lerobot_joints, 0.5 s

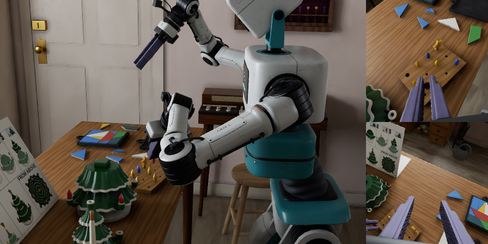R joints 88 56 -44 118 -100 101 41, 493 -239 393, 62 16 -76, 25 -97 0, 52. L joints 65 26 -77 121 -131 70 36, 425 -67 130, 36 -52 -77, -82 -57 0, 11. Torso joints 316. Base. Camera 244 1419 689, 6 -96 -29, -100 -6 1
{"right_j1.pos": 87.6, "right_j2.pos": 55.6, "right_j3.pos": -43.8, "right_j4.pos": 118.0, "right_j5.pos": -99.7, "right_j6.pos": 101.4, "right_j7.pos": 41.1, "right_grip.pos": 40, "left_j1.pos": 64.6, "left_j2.pos": 26.3, "left_j3.pos": -76.5, "left_j4.pos": 120.6, "left_j5.pos": -131.3, "left_j6.pos": 70.1, "left_j7.pos": 36.1, "left_grip.pos": 9, "t1.pos": 315.5, "forward.pos": 0.0, "left.pos": 0.0, "turn_left.pos": 0.0}

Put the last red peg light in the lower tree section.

{"right_j1.pos": 87.6, "right_j2.pos": 55.6, "right_j3.pos": -43.8, "right_j4.pos": 118.0, "right_j5.pos": -99.8, "right_j6.pos": 101.4, "right_j7.pos": 41.1, "right_grip.pos": 40, "left_j1.pos": 64.3, "left_j2.pos": 31.5, "left_j3.pos": -74.4, "left_j4.pos": 126.7, "left_j5.pos": -131.8, "left_j6.pos": 73.5, "left_j7.pos": 40.6, "left_grip.pos": 0, "t1.pos": 315.5, "forward.pos": -0.3, "left.pos": -0.1, "turn_left.pos": 0.0}
